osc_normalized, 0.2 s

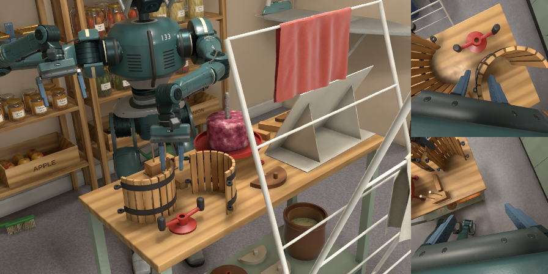R 342 -317 283, 40 11 -91, 26 -97 0, 110. L 633 -44 135, 29 -9 -95, -26 -97 1, 40. Base. Camera 1794 -238 768, -88 23 -42, 27 96 -5

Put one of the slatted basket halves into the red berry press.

[0.000, 0.000, 0.000, 0.000, 0.000, 0.000, -1.00, -0.002, 0.002, -0.068, 0.000, 0.000, 0.000, 0.27, 0.000, 0.000, 0.000]
